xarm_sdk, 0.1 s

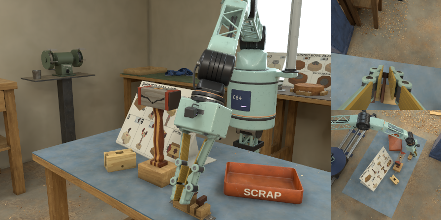R 1149 402 72, 40 0 -92, 0 -100 0, 15. Base. Camera 1706 853 463, -72 -66 -23, -68 74 0
arm.set_servo_cartesian([1149.3, 401.9, 71.9, 180.0, -23.7, 0.1])
arm.set_gripper_position(75)
base.move(0.0, 0.0, 0.0)

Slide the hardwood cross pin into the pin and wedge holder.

arm.set_servo_cartesian([1150.0, 401.1, 45.9, 179.9, -24.4, 0.2])
arm.set_gripper_position(49)
